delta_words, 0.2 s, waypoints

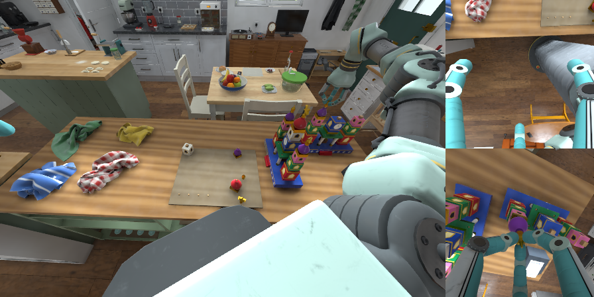R 481 377 603, 8 99 7, 98 -6 -20, 8, tips 0 -10 144, 11 7 145, -11 7 145. L -385 139 120, 0 100 0, 90 0 44, 142, tips 0 82 147, 71 -41 147, -71 -41 147. Base. Head -26 49. Camera 671, 0 76 65, 100 0 0

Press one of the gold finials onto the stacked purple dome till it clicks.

R right 1 down 6 tipaway 0 open 40t500534471i458475448m542477450 L right 0 tipaway 0 B500500500 E501500
